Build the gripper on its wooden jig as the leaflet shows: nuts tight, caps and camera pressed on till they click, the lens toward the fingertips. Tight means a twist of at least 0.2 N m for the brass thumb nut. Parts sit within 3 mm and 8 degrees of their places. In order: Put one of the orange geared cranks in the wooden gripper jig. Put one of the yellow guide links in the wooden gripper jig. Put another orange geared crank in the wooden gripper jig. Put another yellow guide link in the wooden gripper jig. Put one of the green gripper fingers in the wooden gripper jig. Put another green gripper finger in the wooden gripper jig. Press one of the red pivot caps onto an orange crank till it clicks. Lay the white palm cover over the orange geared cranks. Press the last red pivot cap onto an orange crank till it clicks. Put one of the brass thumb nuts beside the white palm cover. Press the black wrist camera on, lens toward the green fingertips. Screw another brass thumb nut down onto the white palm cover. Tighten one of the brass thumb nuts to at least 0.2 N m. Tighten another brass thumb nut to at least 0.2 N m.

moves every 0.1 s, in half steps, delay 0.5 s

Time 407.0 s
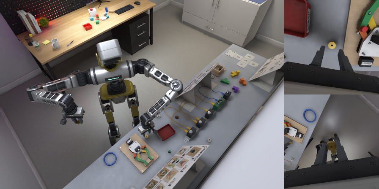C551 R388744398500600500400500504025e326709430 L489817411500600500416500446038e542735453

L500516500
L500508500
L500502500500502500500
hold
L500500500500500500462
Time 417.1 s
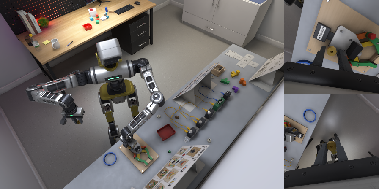C551 R388744398500600500400500504025e326709430 L459817387500600500583500444033e510740433

L500500500500388500500
L500500500500386500500
L501502502500386500500e499500498
L500500500500386500500
L498498501500386500500
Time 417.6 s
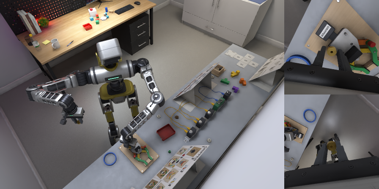C551 R388744398500600500400500504025e326709430 L459817387500600501598500482033e510740433

L500500500500386500500e500500500
L500502500500388500500
L500500500502388499500
L500500500502386499500e497498499
L500500500500386500500
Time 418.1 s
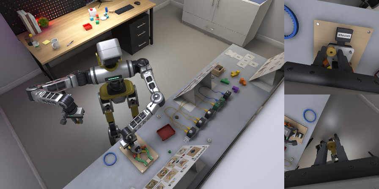C551 R388744398500600500400500504025e326709430 L459817387500600500556500583033e510741433

L500500500500386500500
L500500500500386500500e500500500
L500500500500386500500
L498500501500388500500
L500500500502386499500e501500502
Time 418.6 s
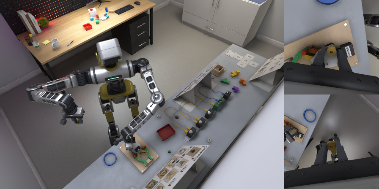C551 R388744398500600500400500504025e326709430 L459817387500600500465500594033e510740433

L502500499502386499500
L500500500500386500500e500498500
L501500502500386500500
L500500500500388500500
L500500500500388500500e503500501
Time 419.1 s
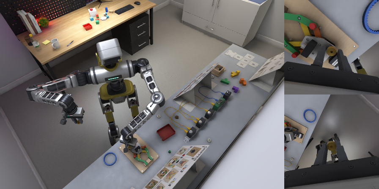C551 R388744398500600500400500504025e326709430 L459817387500600500401500516033e510741433

L500500500500386500500
L500500500500386500500e503498501
L500500500500390500500
L499498498500424500500
L500500500
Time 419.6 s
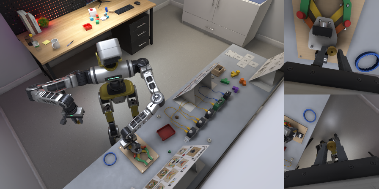C551 R388744398500600500400500504025e326709430 L459817387500600500447500415033e510741433

L500500500500494500500
hold
hold
L500500500500502500467
hold
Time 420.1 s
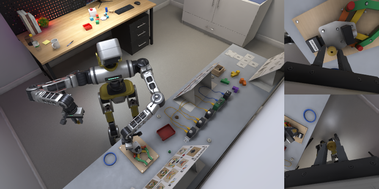C551 R388744398500600500400500504025e326709430 L459817387500600500520500402033e511742434

hold
hold
L500500500500502500500
L500500500500536500500
L500500500500582500500e500494500
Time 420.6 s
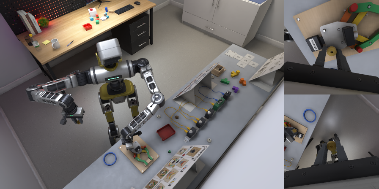C551 R388744398500600500400500504025e326709430 L459817387500600500520500402025e511742434

L500500500500606500500
L500500500500612500500
L500500500500614500500e500496500
L500500500500614500500
L500500500500614500500
L500500500500614500500e497498499
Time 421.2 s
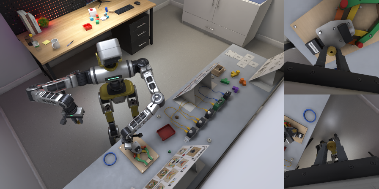C551 R388744398500600500400500504025e326709430 L459817387500600500471500404025e510741433

L500500500500614500500
L500500500500614500500
L500500500501614502500e503496501
L500500500501614502500
L500500500500612500500
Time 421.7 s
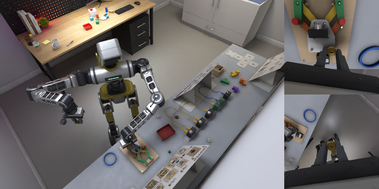C551 R388744398500600500400500504025e326709430 L459817387500600500405500469025e510741433

L500500500501612502500e500498500
L500500500501614502500
L500500500500614500500
L500500500500614500500e500498500
L500500500501614502500
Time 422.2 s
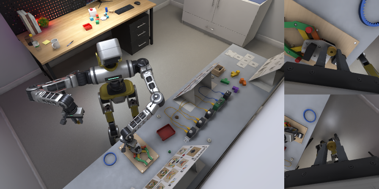C551 R388744398500600500400500504025e326709430 L459817387500600500433500575025e510741433

L500500500501614502500
L500500500500614500500e500498500
L500500500500614500500
L500500500500614500500
L500500500498614501500e499496498
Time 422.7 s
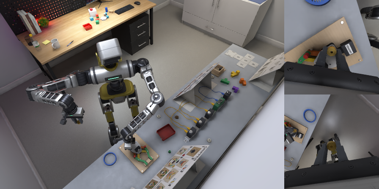C551 R388744398500600500400500504025e326709430 L459817387500600500522500597025e510740433

L500500500501614502500
L500500500500614500500
L500500500498610501500e503500501
L500500500501574502500
L500500500501532502500
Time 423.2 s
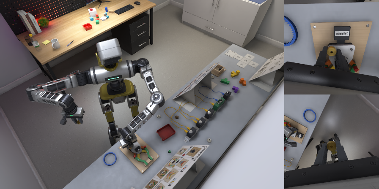C551 R388744398500600500400500504025e326709430 L459817387500600500596500528025e510740433

hold
hold
L500500500500498500510
L500500500500498500508
L499500503501496502500
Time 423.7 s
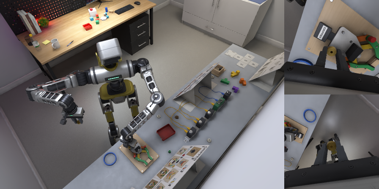C551 R388744398500600500400500504025e326709430 L459817387500600500584500445025e510740433

L499500503501462502500
L500500500500418500500e500498500
L500500500500394500500
L500500500500388500500
L500502500500386500500e497498497
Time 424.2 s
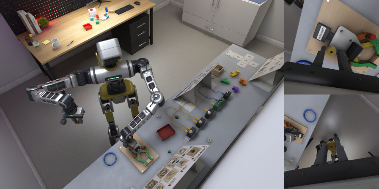C551 R388744398500600500400500504025e326709430 L459817387500600500584500446033e510740433

L500500500500386500500
L500498500500388500500
L502500499502388499500
L500500500502386499500e495498498
L498500501500386500500
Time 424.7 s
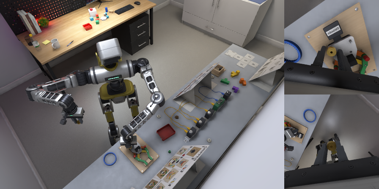C551 R388744398500600500400500505025e326709430 L459818387500600500594500534033e510740433

L498500501500386500500
L500502500500386500500e500500500
L502500499500386500500
L500498500500388500500
L500500500502388499500e498502501
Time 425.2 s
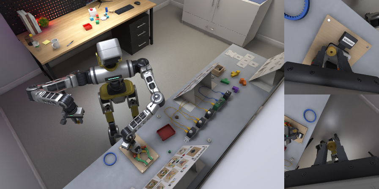C551 R388744398500600500400500504025e326709430 L459817387500600500527500596033e510740433

L500500500502386499500
L500500500500386500500e503498501
L500500500500386500500
L500500500500386500500e500500500
L500500500500386500500
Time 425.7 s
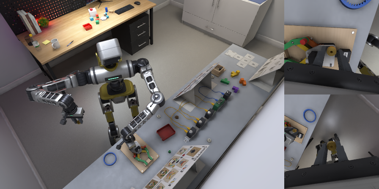C551 R388744398500600500400500504025e326709430 L459817387500600500423500563033e510741433

L500500500500388500500e500500500
L500500500500386500500
L500500500500386500500e503498501
L501500502500386500500
L500500500500388500500
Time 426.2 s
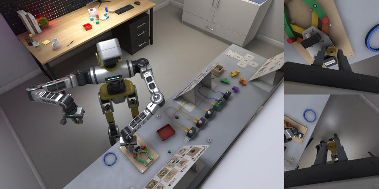C551 R388744398500600500400500504025e326709430 L459817387500600500407500463033e510741433

L500500500500390500500e500500500
L502500499500424500500
L500500500500468500500
hold
hold
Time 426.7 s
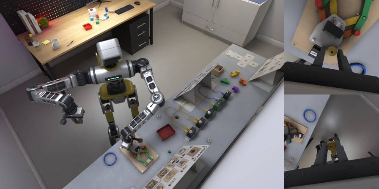C551 R388744398500600500400500504025e326709430 L459817387500600500476500403033e510742434

L500500500500502500467
hold
hold
hold
L498500501500504500500
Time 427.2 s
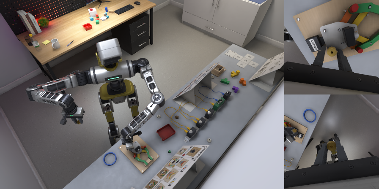C551 R388744398500600500400500504025e326709430 L459818387500600500521500402033e510741434

L498500501500538500500
L498500501500580500500
L498500501500604500500e500496500
L498500501500612500500
L498500501500614500500
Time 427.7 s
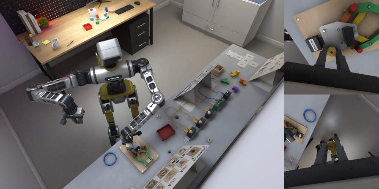C551 R388744398500600500400500504025e326709430 L459818387500600500519500402025e510741434

L499500503500614500500e497496497
L499500503500614500500
L499500503500614500500
L499500503500614500500e500498500
L499500503500614500500
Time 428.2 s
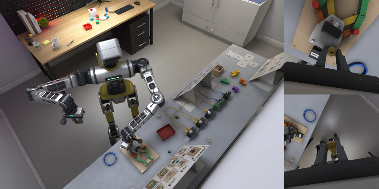C551 R388744398500600500400500504025e326709430 L459818387500600500427500432025e510742433

L499500503500614500500
L501500502500614500500e503498501
L501500502500614500500
L501500502500614500500
L501500502500614500500e500496500
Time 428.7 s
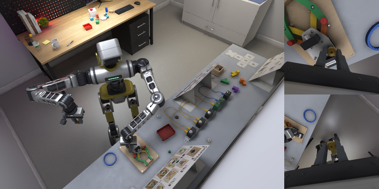C551 R388744398500600500400500504025e326709430 L459818387500600500402500520025e510741433

L501500502500614500500
L501500502500614500500
L501500502500614500500e503498501
L501500502500614500500
L500500500500612500500
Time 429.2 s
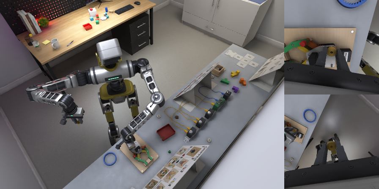C551 R388744398500600500400500504025e326709430 L459818387500600500470500595025e510741433

L500500500500612500500e497496499
L500500500500614500500
L500500500500614500500
L500500500500614500500
L500500500500614500500e500498500
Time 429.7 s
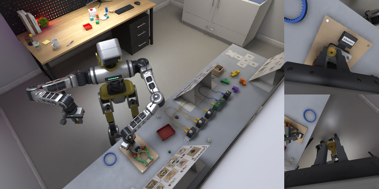C551 R388744398500600500400500504025e326709430 L459818387500600500575500566025e510741433

L500500500501612502500
L500500500501576502500
L500500500501530502500
hold
hold
